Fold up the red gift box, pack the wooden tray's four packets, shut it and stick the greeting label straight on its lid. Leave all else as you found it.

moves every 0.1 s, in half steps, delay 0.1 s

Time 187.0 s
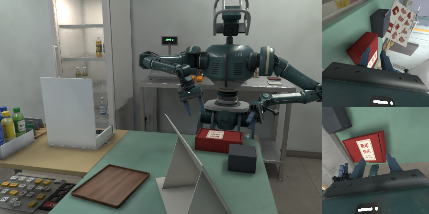C515 R546594574533594490410534528060e482536638 L610610575442541430466409474030e716578615

hold
hold
hold
hold
hold
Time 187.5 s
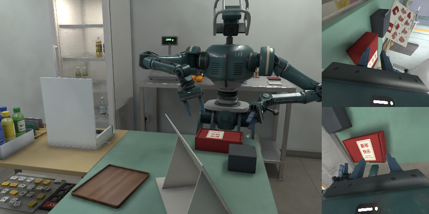C515 R546594574533594490410534528060e482536638 L610610575442541430466409474030e716578615

done
